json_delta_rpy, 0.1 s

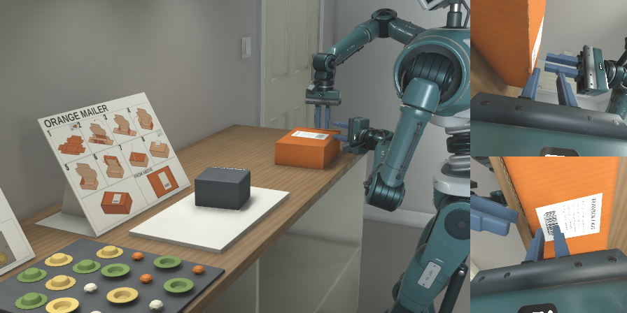R 431 -160 112, 0 -1 -100, 100 5 0, 17. L 371 -125 108, 85 -52 -1, 0 -1 100, 30. Base. Camera -137 1731 548, 41 -87 -27, -90 -43 0

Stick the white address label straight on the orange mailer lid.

{"right": {"position": {"x": 5.4, "y": -6.5, "z": 14.2}, "rotation": {"roll": 0.0, "pitch": -0.2, "yaw": -0.1}, "grip": 0.52}, "left": {"position": {"x": -0.5, "y": -0.3, "z": 3.4}, "grip": 0.46}}
